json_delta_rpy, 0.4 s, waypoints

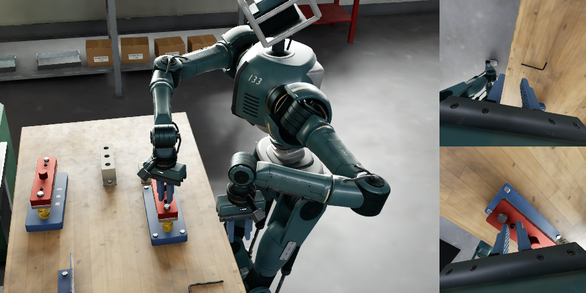R 421 171 119, 0 -1 -100, 75 -66 1, 15. L 296 429 168, 0 -1 -100, 99 -11 0, 32. Base. Camera 703 1416 1154, -28 -78 -56, -95 32 2

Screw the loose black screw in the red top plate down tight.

{"right": {"position": {"x": 0.3, "y": 0.6, "z": -2.5}, "rotation": {"roll": 0.0, "pitch": 0.0, "yaw": -0.2}, "grip": 0.00}, "left": {"position": {"x": 0.7, "y": 0.2, "z": -0.1}, "rotation": {"roll": 0.5, "pitch": 0.3, "yaw": 0.6}}, "base": {"forward": -0.4, "left": -0.2, "turn_left": 0.0}}
